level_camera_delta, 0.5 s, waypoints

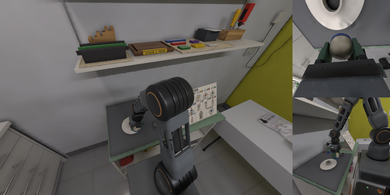R -73 627 372, -14 99 -2, 93 13 33, 55. Base. Camera 744, 0 68 73, 100 0 0

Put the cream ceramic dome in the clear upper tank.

R606387621493499534488 B500500500
